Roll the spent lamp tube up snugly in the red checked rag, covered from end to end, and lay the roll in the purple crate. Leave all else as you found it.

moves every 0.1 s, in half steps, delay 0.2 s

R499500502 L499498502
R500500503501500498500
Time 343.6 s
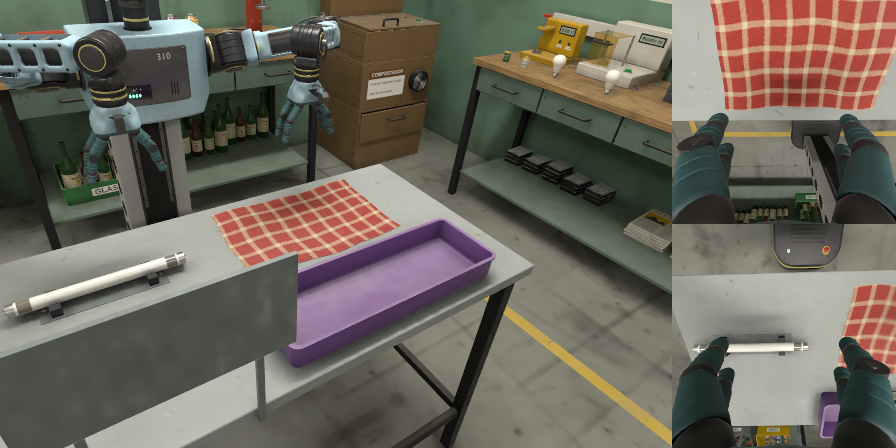C535 R405616456500600500584500554112t519434631i519566631m481566631r481434631e329569464 L491622526500600500416500446112t519566631i519434631m481434631r481566631e500578601

R505502509504498495500
R517508521511496489500e500502500
R531512535521494481500e498504499
R547516550529492470500e498504499
R563514565539492460500e495510496
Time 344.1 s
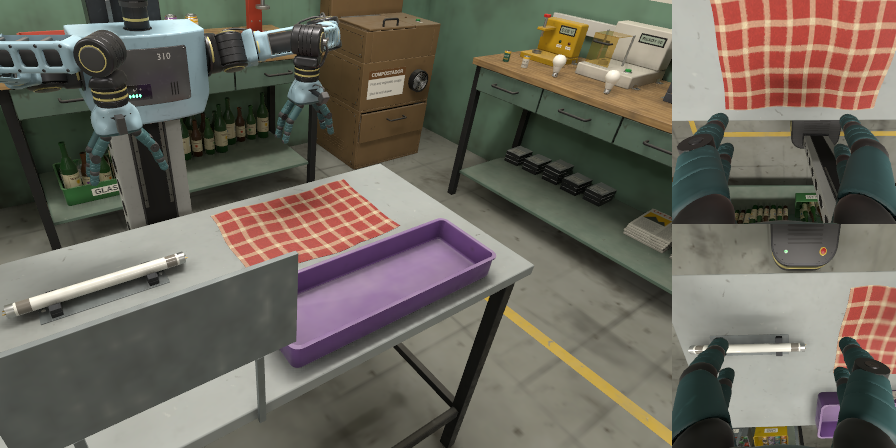C535 R406617457502600502584497554112t519434631i519566631m481566631r481434631e329569464 L491622526499600500416500446112t519566631i519434631m481434631r481566631e500578601

R578508579547496450500e495512496
R591494585553500440500e492512497
R604478582559510432500e491516495
R612458565562524424500e488518496
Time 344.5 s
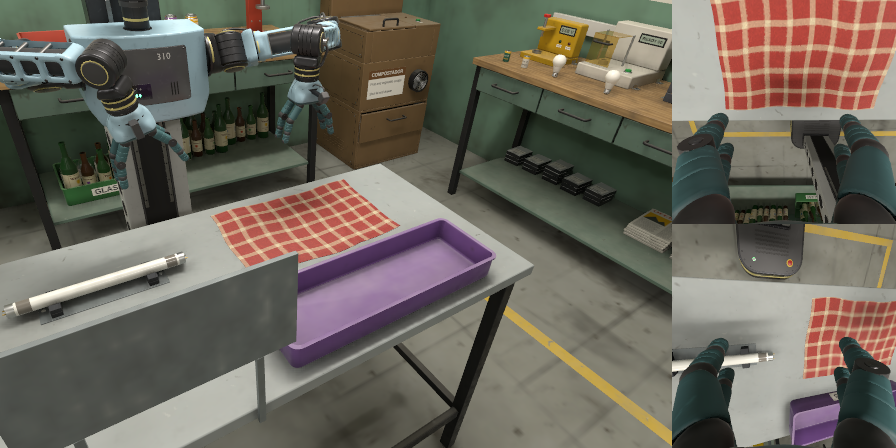C535 R416619467520596521579471555112t519434631i519566631m481566631r481434631e328570463 L491622526500600500416500446112t519566631i519434631m481434631r481566631e500578601

R615444538565540421500e487522494
R614436498562558422500e484522495 L497500500
R602440448560578428500e484524495
R585462396557598441500e484526495
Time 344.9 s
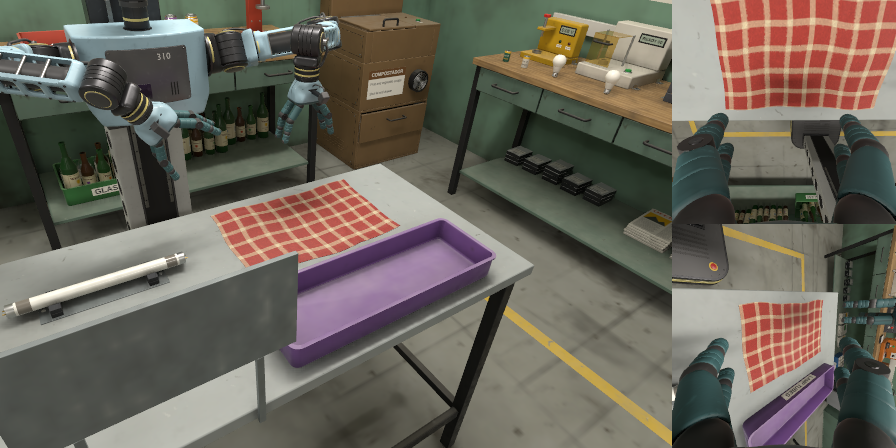C535 R434614479556569545563429531112t519434631i519566631m481566631r481434631e327572463 L491622526499600500416500446112t519566631i519434631m481434631r481566631e500578601

R562498350554616458500e492530494
R536548316555630479500e505536491
R499600298554638502500e514546488
R454644290550640524500e517556488
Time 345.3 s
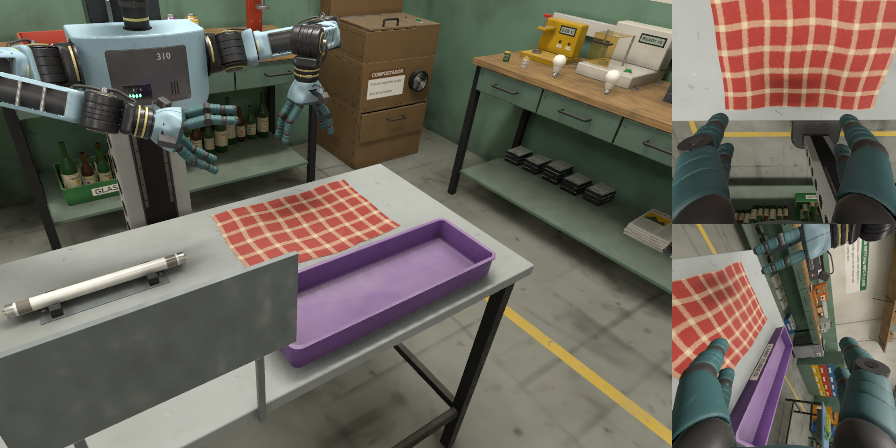C535 R452606463594528518532409474112t519434631i519566631m481566631r481434631e326577462 L491622526500600500416500446112t519566631i519434631m481434631r481566631e500578601

R406668306544628548500e510562490
R366672340542606566500e498564493
R342660390545576579500e485566496
R334642440552544582500e474558500
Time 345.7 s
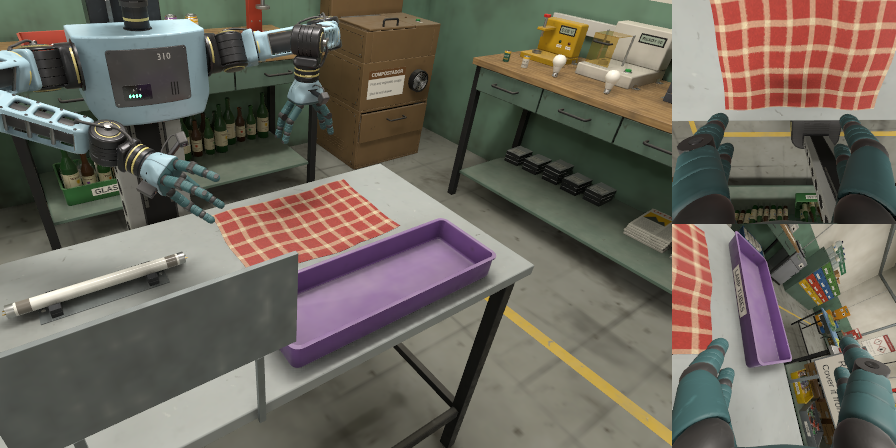C535 R448623432586537464508421439112t519434631i519566631m481566631r481434631e327583460 L491622526500600500416500446112t519566631i519434631m481434631r481566631e500578601

R338618482558516579500e472550503
R351582507560494573500e476534504
R371540521555478569500e497514500
R393500522547470563500
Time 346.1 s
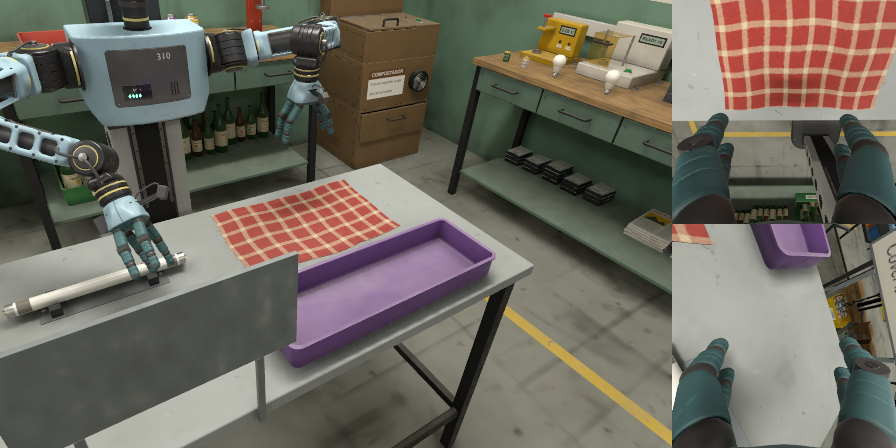C535 R422648417547576456513445418112t519434631i519566631m481566631r481434631e323593460 L491622526500600500416500446112t519566631i519434631m481434631r481566631e500578601

R410478526541468558500r500488496
R429460523532470546500
R445452518526474538500r500496499
R460456515520478529500r500499500
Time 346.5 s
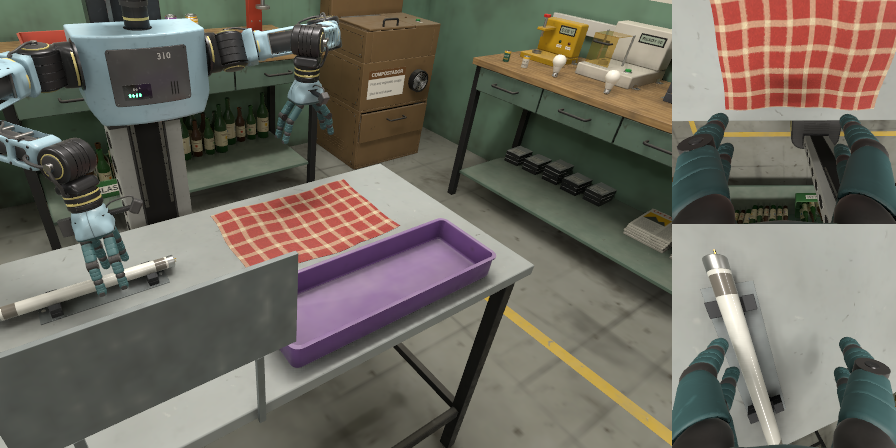C535 R403652420519597484539478411112t519434631i519566631m481566631r481437632e322593460 L491622526500600500416500446112t519566631i519434631m481434631r481566631e500578601

R473466512514484521500
R484478508r500501500
R491488505505496507500
hold
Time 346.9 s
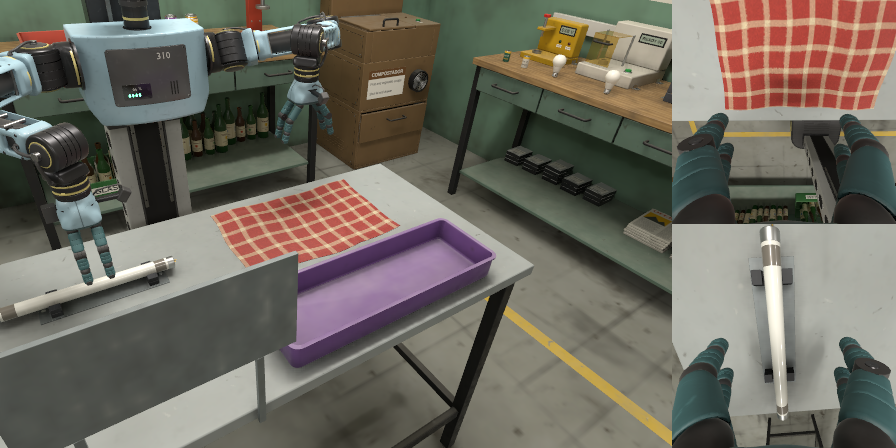C535 R395646423503600498553497415112t519434631i519566631m481566631r481433631e326590460 L491622526500600500416500446112t519566631i519434631m481434631r481566631e500578601

hold
hold
hold
hold
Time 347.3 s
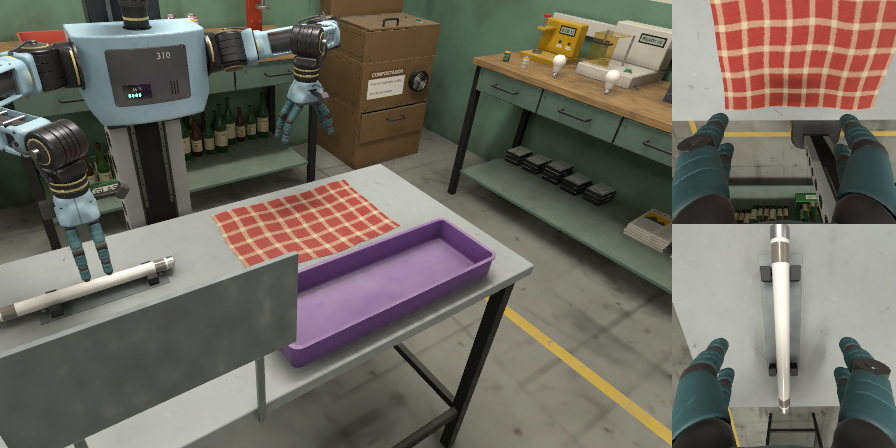C535 R394645424500600500554500416112t519434631i519566631m481566631r481434631e326589460 L491622526500600500416500446112t519566631i519434631m481434631r481566631e500578601

hold
R496498502
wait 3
R493514499t500504500i500495500m500495500r500505500 L499498502500506500500t500495500i500505500m500505500r500495500
R485532496t500512500i500488500m500488500r500512500 L499498502500512500500t500488500i500512500m500512500r500488500
R475554493498498499500t500512500r500512500 L499498502500520500500t500488500i500512500m500512500r500488500
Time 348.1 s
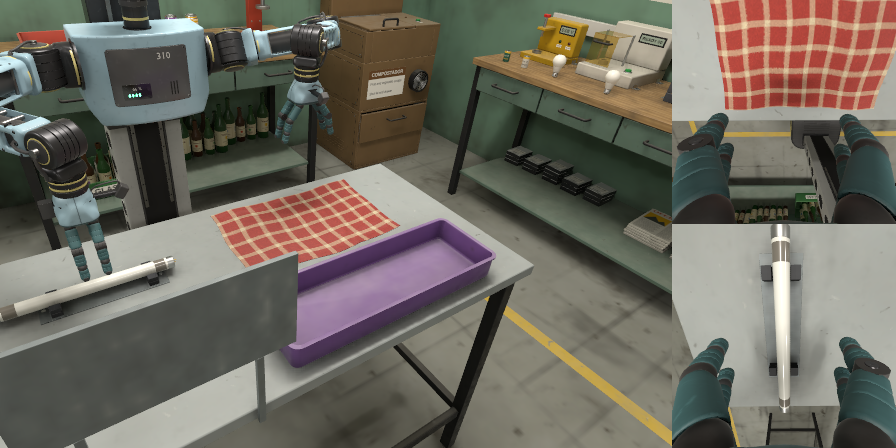C535 R394644424500600500554500416112t519434631i519566631m481566631r481434631e326590460 L491622526500600500416500446112t519566631i519434631m481434631r481566631e500578601

R471568492t500511500i500489500m500489500r500511500 L498500503500528500500t500489500i500511500m500511500r500489500
R473572492t500511500i500489500m500489500r500511500 L498500503500532500500t500489500i500511500m500511500r500489500
R481570495t500504500i500496500m500496500r500504500 L498500503500534500500t500489500i500511500m500511500r500489500
R488562498t500504500i500496500m500496500r500504500 L499498502500534500500t500489500i500511500m500511500r500489500
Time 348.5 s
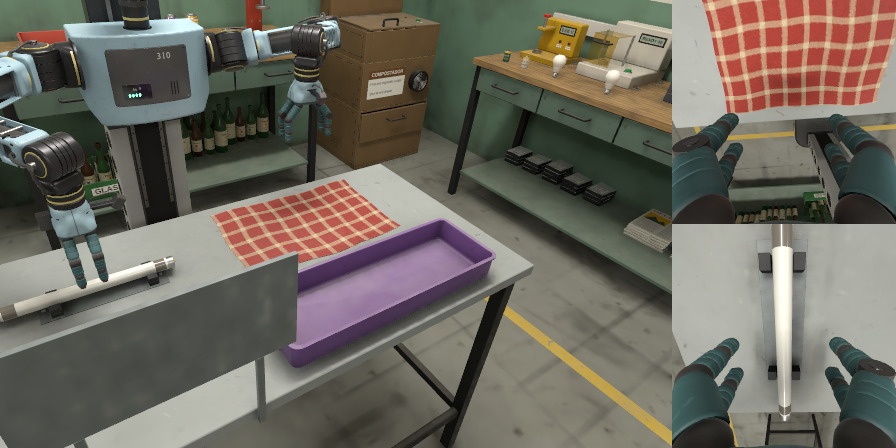C535 R391652423500600500555500416092t519447631i519554631m481554631r481446631e324592460 L491622526499600500411500454091t519553631i519446631m481446631r481554631e500578601

R493552499t500504500i500496500m500496500r500504500 L499498502500534500500t500489500i500511500m500511500r500489500
R496534502 L499498502500534500500t500489500i500511500m500511500r500489500
R499518502t500504500i500496500m500496500r500504500 L499500502498536499500t500488500i500511500m500511500r500489500
R499506502t500504500i500496500m500496500r500504500 L499500502498536499500t500489500i500512500m500512500r500488500
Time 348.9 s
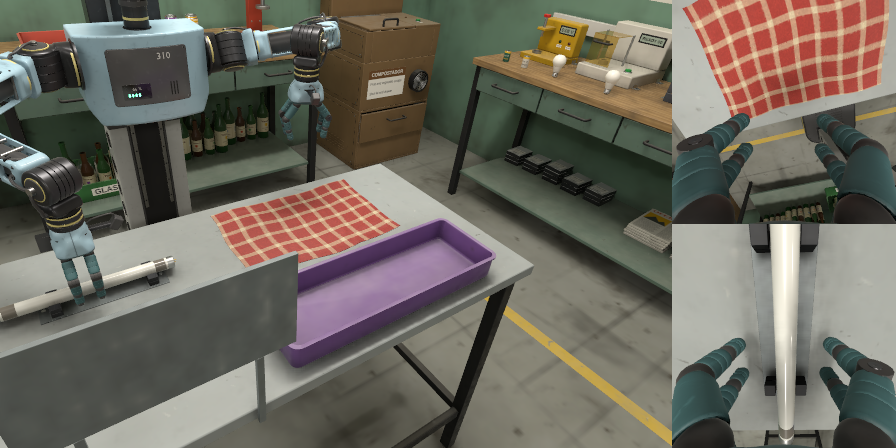C535 R389662422500600500555500416079t519453631i519548631m481548631r481452631e323597460 L491622526499600500404500472066t519540631i519458631m481458631r481542631e500579601

Rt500504500i500496500m500496500r500504500 L499500502500536500500t500495500i500506500m500506500r500490500
Rt500504500i500496500m500496500r500504500 L499498502500534500500t500496500i500505500m500505500r500495500
Rt500504500i500496500m500496500r500504500 L499498502500534500500t500497499i500503499m500503499r500497499
Rt500504500i500496500m500496500r500504500 L499498502500534500500t500493498i500509498m500509498r500493498
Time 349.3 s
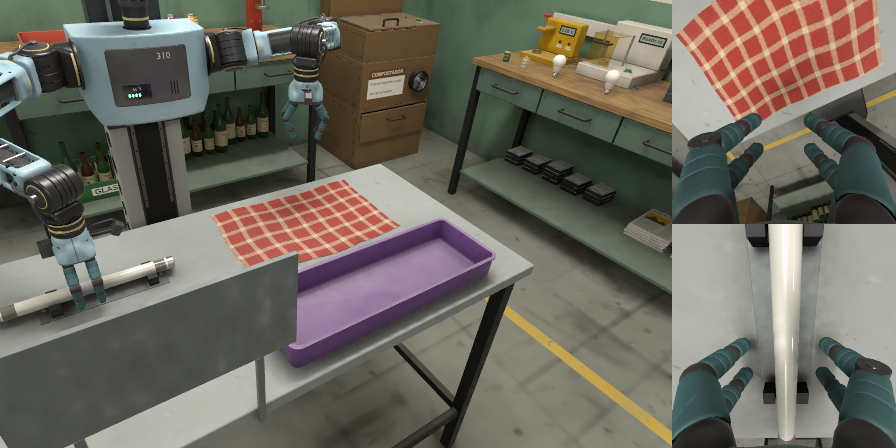C535 R389665422500600500555500416069t519458631i519544631m481544631r481457631e323597460 L491622526500600500400500492042t519528631i519470632m481470632r481530632e500579601

Rt500504500i500496500m500496500r500505500 L499500502500534500500t500499500i500503500m500503500r500498500
Rt500505500i500496500m500496500 L499500502500534500500t500501500i500501500m500501500
Rt500505500i500496500m500496500r500505500 L499500502500534500500t500503501
Rt500505500i500495500m500495500r500505500 L499498502500534500500r500501500
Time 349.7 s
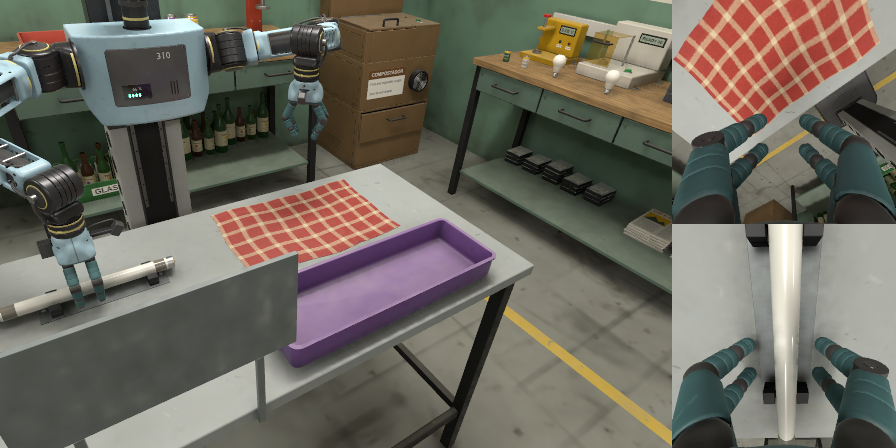C535 R389665422500600500555500416061t519463631i519540631m481540631r481461631e323597460 L491622526500600500401500511031t519523630i519475630m481475630r481524630e500579601

Rt500505500i500495500m500495500r500505500 L499498502500534500500
Rt500505500i500495500m500495500r500505500 L499498502500536500500
Rt500506500i500495500m500495500r500505500 L499500502500536500500
Rt500506500i500495500m500495500r500505500 L499500502500536500500
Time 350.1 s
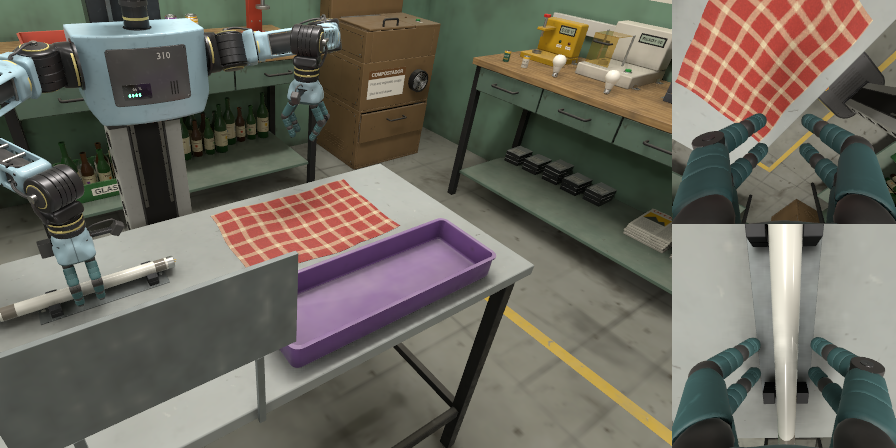C535 R389665422500600500555500416050t519469631i519535631m481535631r481466631e323597460 L491622526500600500405500530036t519526631i519474631m481474631r481526631e500580601

Rt500506500i500494500m500494500r500506500 L499498502498534499500e498496499
Rt500506500i500494500m500494500r500506500e503496500 L499498502498534499500
Rt500506500i500494500m500494500r500506500 L499498502500534500500
Rt500506500i500494500m500494500r500506500 L498498503500534500500
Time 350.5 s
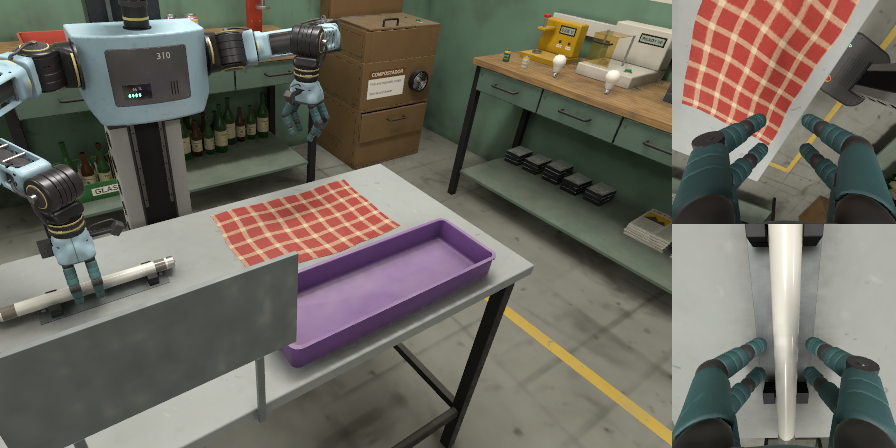C535 R389665422500600500555500416036t519476631i519529632m481529632r481472632e323597460 L491622526500600500414500550036t519526631i519474631m481474631r481526631e500580601

Rt500506500i500494500m500494500r500506500 L499500502500534500500
Rt500506500i500494500m500494500r500506500 L499500502500534500500
Rt500501500i500497500m500497500r500506500 L499500502500534500500
Ri500499499m500499499r500506499 L499498502500534500500
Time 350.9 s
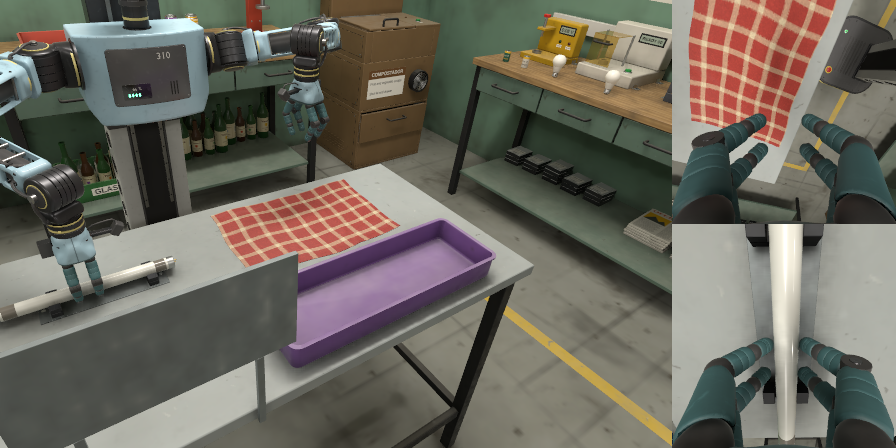C535 R389665422500600500555500416024t519483632i519523632m481523632r481479631e323597460 L491622526500600500425500566036t519526631i519474631m481474631r481526631e500579601

Rr500506500 L499498502500534500500
Rt500507498i500491498m500492498r500506498 L499498502500530500500
Rt500511496i500484495m500484495r500511495 L497500500500524500500
Rt500514495i500479493m500479493r500516493
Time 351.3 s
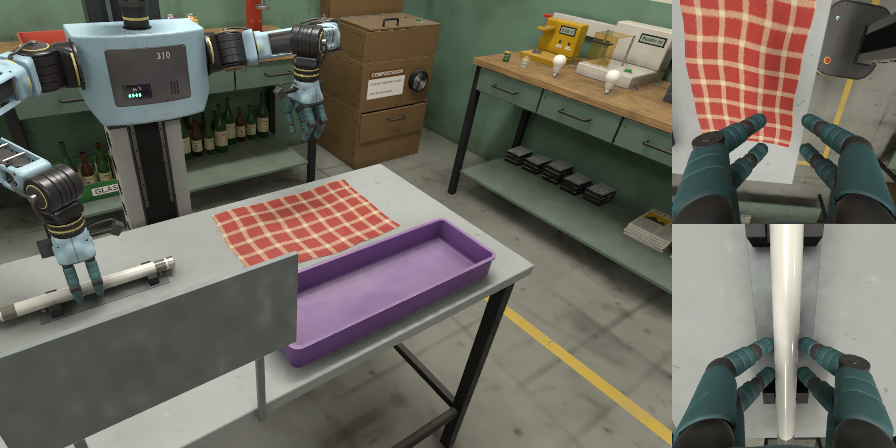C535 R389665422500600500555500416024t519482632i519523632m481523632r481483632e323597460 L491622526500600500437500578036t519526631i519474631m481474631r481526631e500580601

L499500502500508500500
Ri500481493 L499498502
hold
hold
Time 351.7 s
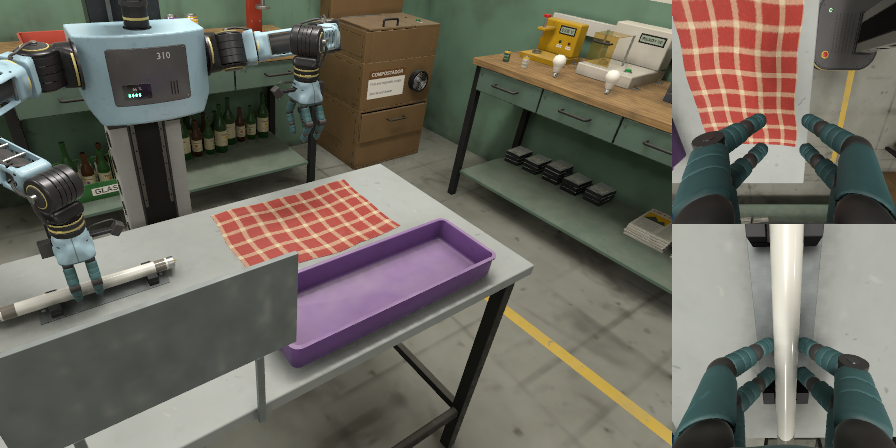C535 R389665422500600500555500416021t519484631i519521631m481521631r481484631e323597460 L491622526500600500446500584036t519526631i519474631m481474631r481526631e500580601

hold
hold
L498498503
hold
hold
L498498503
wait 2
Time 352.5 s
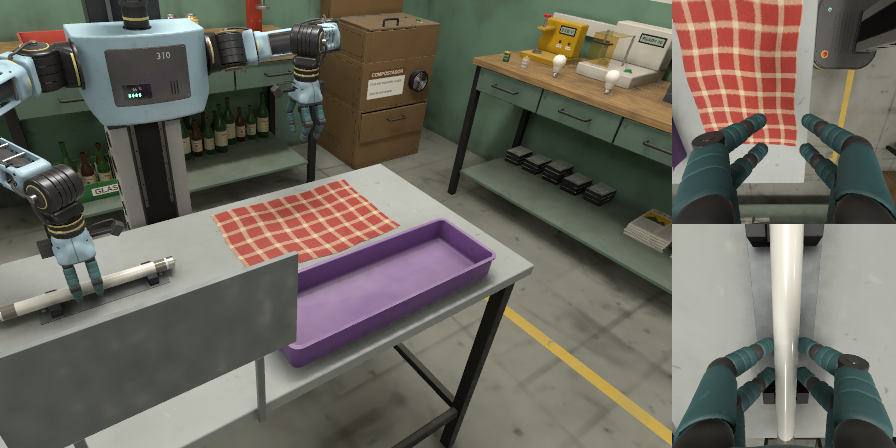C535 R389665422500600500555500416021t519484631i519521631m481521631r481484631e323597460 L491622526500600500446500584036t519526631i519474631m481474631r481526631e500580601

R499494502 L499496502
R499482502e503484500 L499484502e498482499
R499466502e503468500 L499466502e498466499
R499446502e503454500 L499446502e500452497
R499438502e503444500 L498438503e500444497
R499436502e503444500 L498438503e501444496
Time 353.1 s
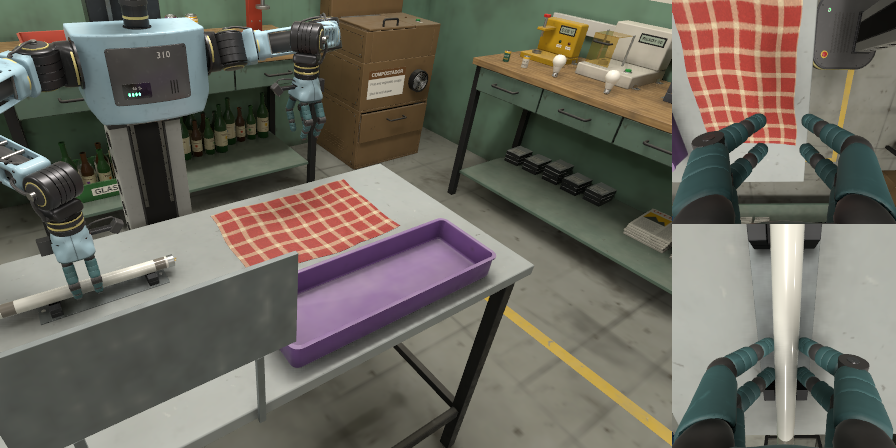C535 R389661422500600500555500416021t519484631i519521631m481521631r481484631e323593460 L491618526500600500446500584036t519526631i519474631m481474631r481526631e500576601

R499440502e503444500 L499442502e500442497
R499446502e503448500 L499446502e500446497
R499450502e503452500 L499450502e500450497
R499454502e503454500 L499454502e501454496
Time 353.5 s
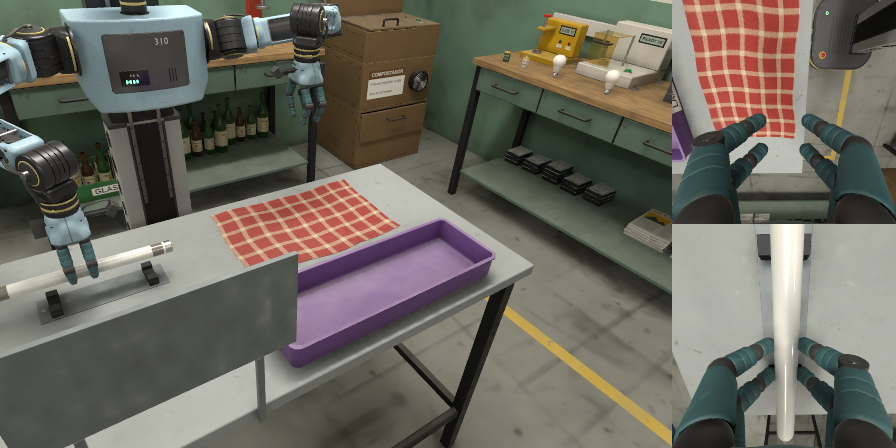C535 R389651422500600500555500416021t519484631i519521631m481521631r481484631e323584460 L491608526500600500446500584036t519526631i519474631m481474631r481526631e500567601

R499456502e503454500 L499456502e501454498
R499466502e506460499 L499466502e501458498
hold
hold
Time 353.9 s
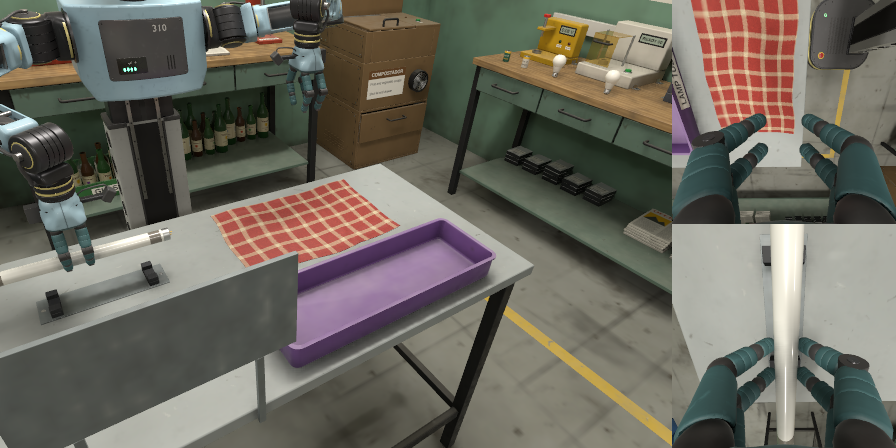C535 R389644422500600500555500416021t519484631i519521631m481521631r481484631e323576460 L491601526500600500446500584036t519526631i519474631m481474631r481526631e500559601

hold
hold
hold
L498498503 B503505500
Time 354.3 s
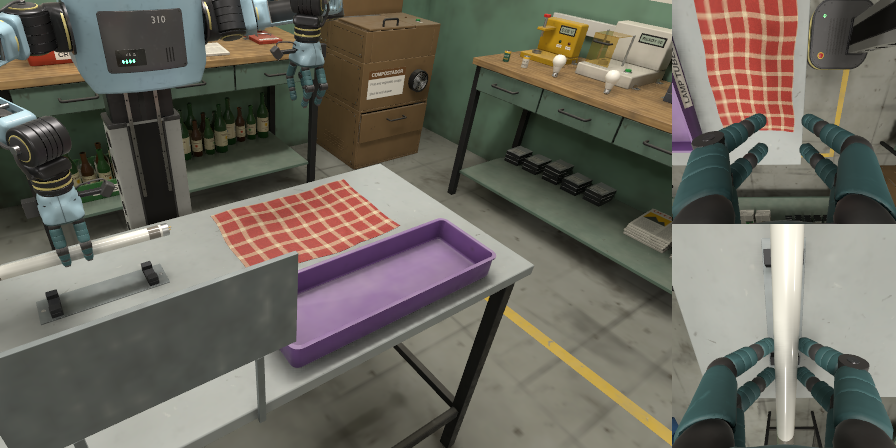C535 R389643422500600500555500416021t519484631i519521631m481521631r481484631e323575460 L491600526500600500446500584036t519526631i519474631m481474631r481526631e500558601

B509513500
B516523500
B522533500
B528541500
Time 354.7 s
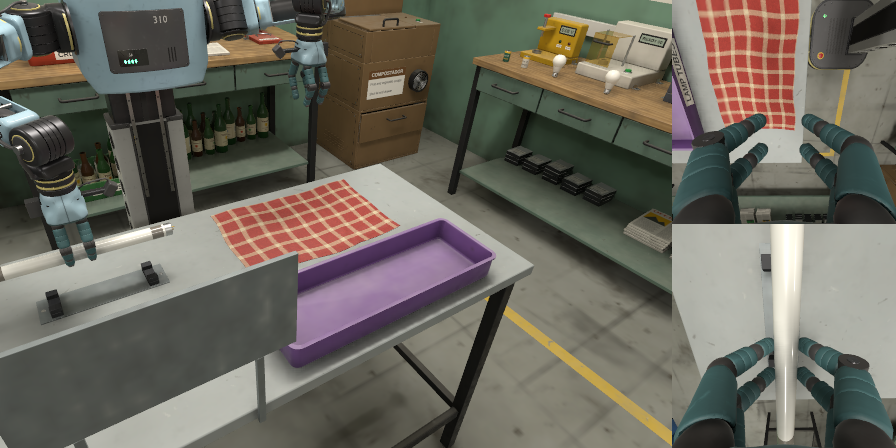C535 R392643421501600500555499416021t519484631i519521631m481521631r481484631e326575460 L494599526500600500446500584036t519526631i519474631m481474631r481526631e503558601

B532547499
B535551499
B536553500
R498498503 B536553500
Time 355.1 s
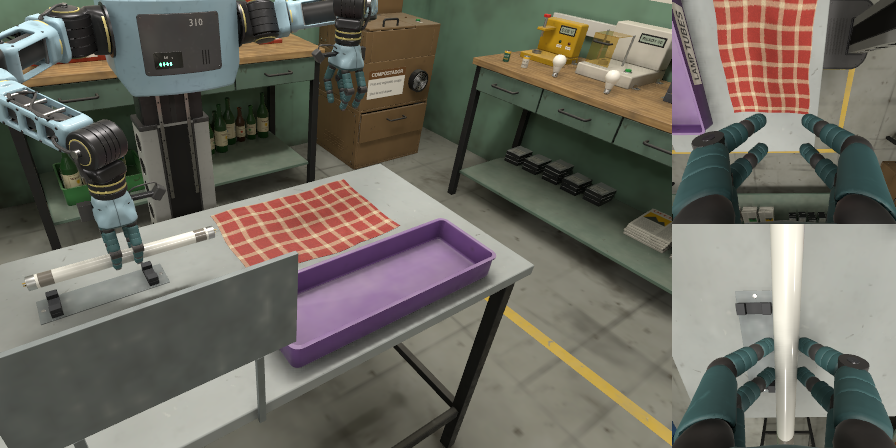C535 R415643421500600500555500416021t519484631i519521631m481521631r481484631e347575460 L517600525500600500446500584036t519526631i519474631m481474631r481526631e523558600

B535552500
B532548500
B528542500
B524535499
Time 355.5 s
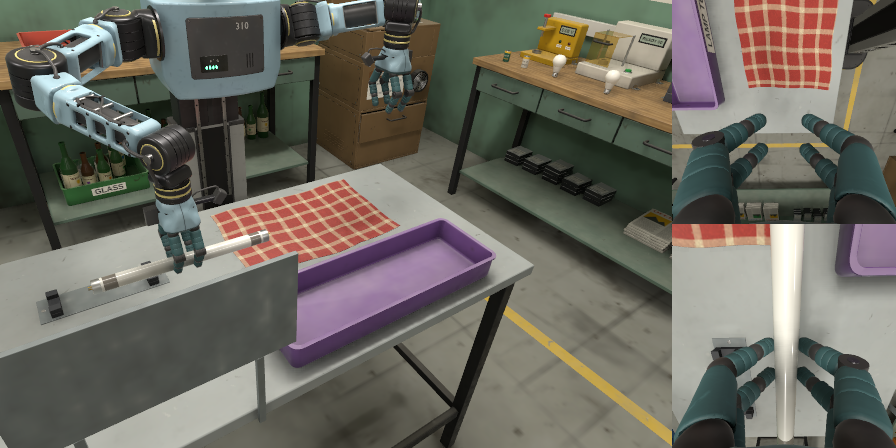C535 R443643420500600500555500416021t519484631i519521631m481521631r481484631e374575459 L545600524500600500446500584036t519526631i519474631m481474631r481526631e551558599

B518527499
B511517500
hold
hold
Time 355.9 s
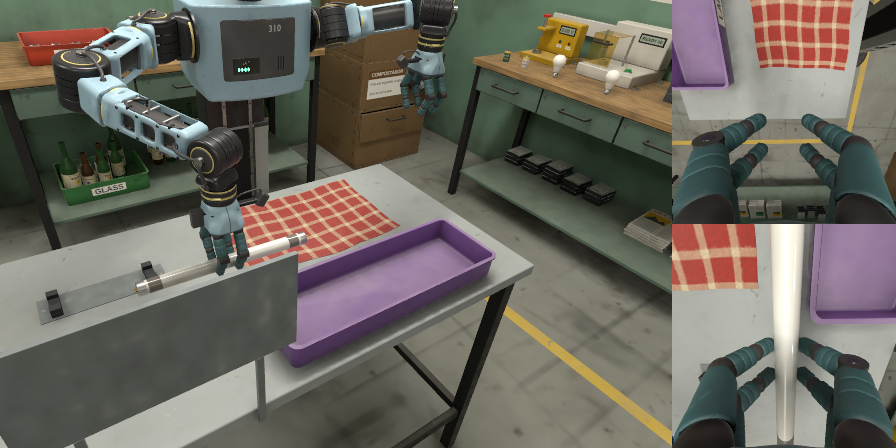C535 R461643420500600500555500416021t519484631i519521631m481521631r481484631e394575459 L563600524499600500447499585036t519526631i519474631m481474631r481526631e572558599

hold
hold
hold
hold
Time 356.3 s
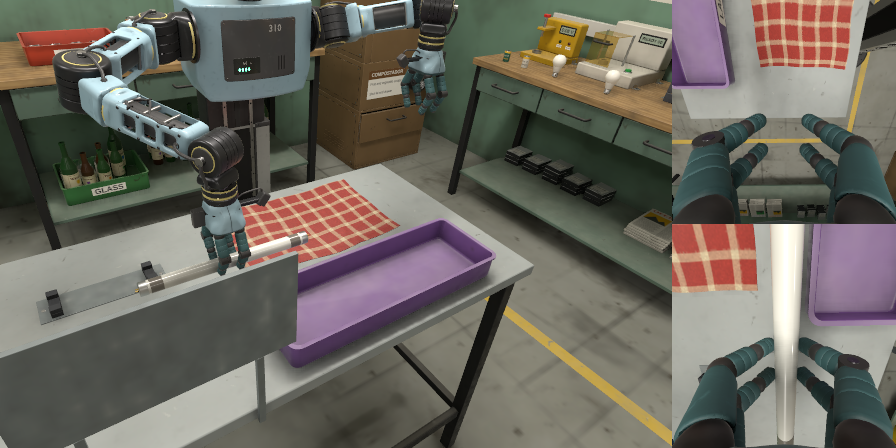C535 R459643420501600500555499416021t519484631i519521631m481521631r481484631e394575459 L561599524500600500447500585036t519526631i519474631m481474631r481526631e572558599

hold
L496498502
hold
hold
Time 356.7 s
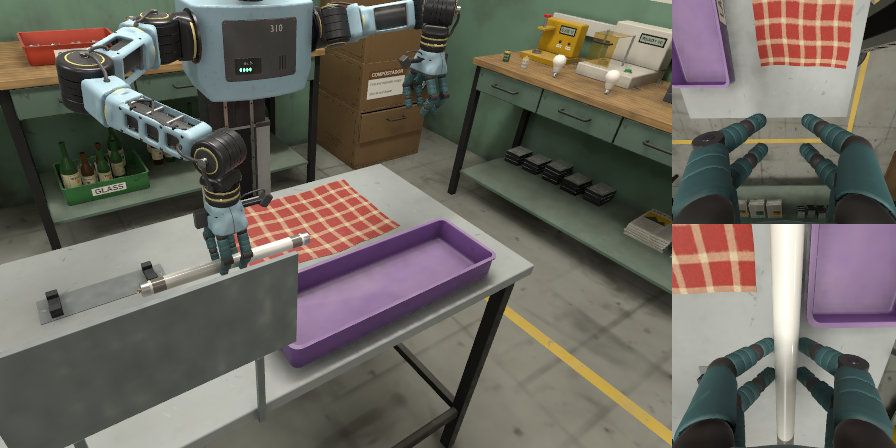C535 R460643420500600500555500416021t519484631i519521631m481521631r481484631e394575458 L562600524500600500446500584036t519526631i519474631m481474631r481526631e572558599

hold
hold
R508500519 L496504505
R517504539 L493510505
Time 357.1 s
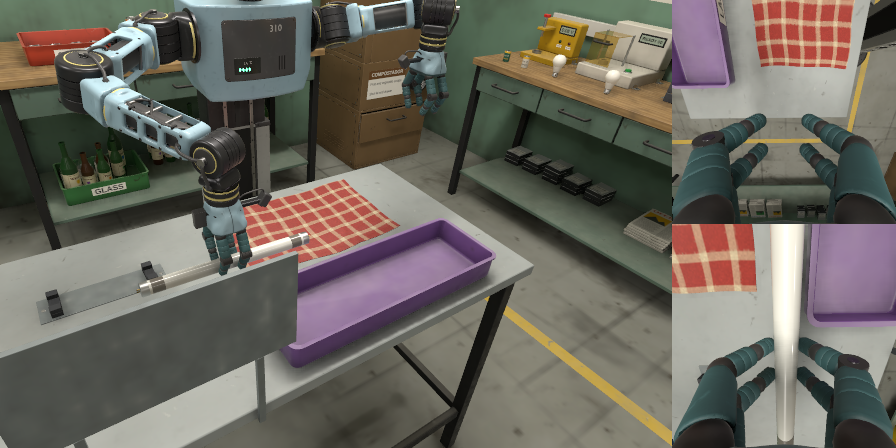C535 R460643420500600500555500416021t519484631i519521631m481521631r481484631e394575458 L562600524500600500446500584036t519526631i519474631m481474631r481526631e572558599

R534508567 L489516507
R545512591 L485522509
R553514610 L483530509
R552518622 L481536511
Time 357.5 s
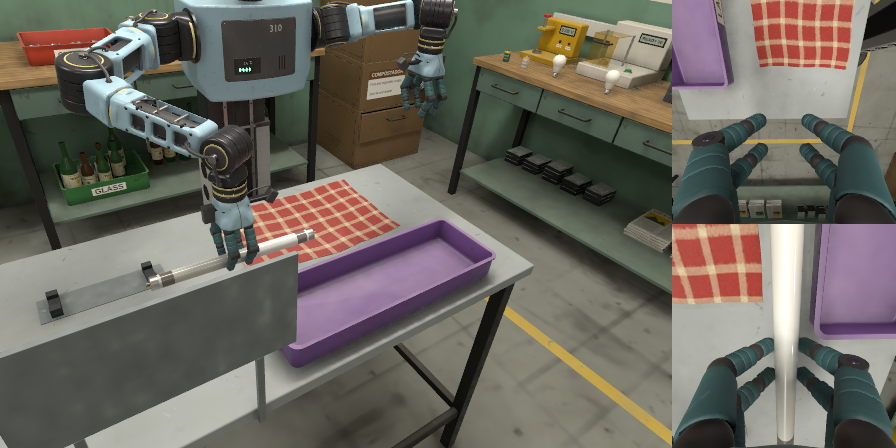C535 R464644428500600499555499416021t519484631i519521631m481521631r481484631e395575458 L561602524500600500447500585036t519526631i519474631m481474631r481526631e572558599

R547520628e525504497 L477542513
R541522632e530508498 L473548515
R537522634e532508498 L470550515
R532522634 L470552515
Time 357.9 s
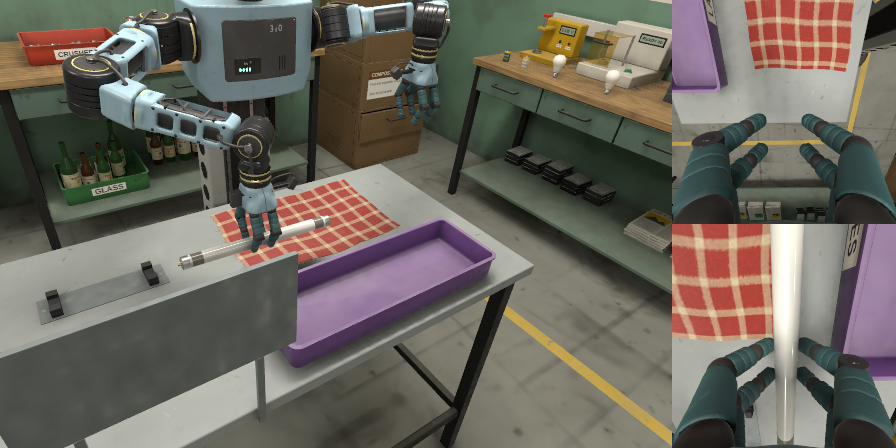C535 R473647448500600499555499416021t519484631i519521631m481521631r481484631e398577458 L558609526500600500446500584036t519526631i519474631m481474631r481526631e572561601

R529524635 L470552515
R527524633503502500500 L472552516
R529524635 L470554515
R529524635 L470554515
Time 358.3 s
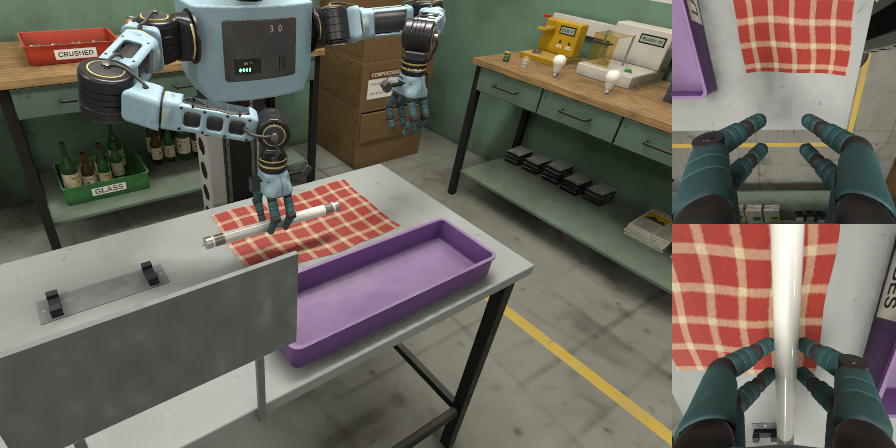C535 R478651467500600499555499416021t519484631i519521631m481521631r481484631e402578458 L554616528500600500447500585036t519526631i519474631m481474631r481526631e572563602

R529522635 L470554515
R527524633 L470552515
R526526625e580530522 L470552515
R522530611e574530525 L470552515
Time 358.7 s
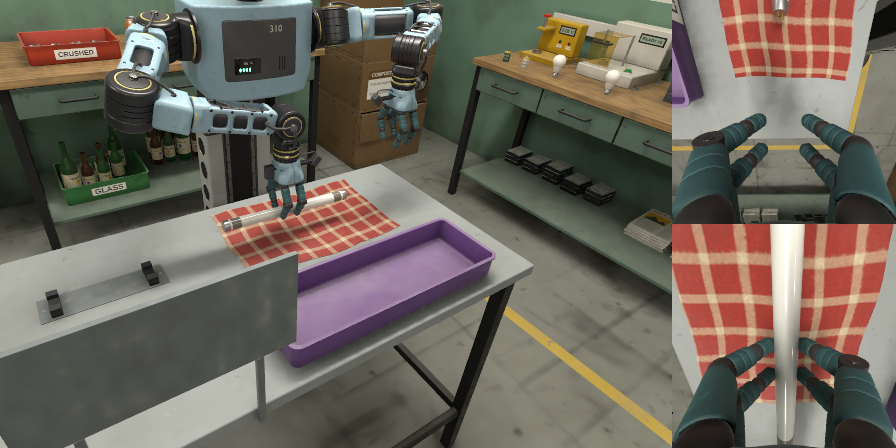C535 R483655488500600500554500416021t519484631i519521631m481521631r481484631e412583459 L549625530500600500446500584036t519526631i519474631m481474631r481526631e572565603

R517536585e558526523 L470552515
R510542559 L472552513
R504546534 L472548513
R499546517t500509496i500486495m500486495r500512495 L474544510
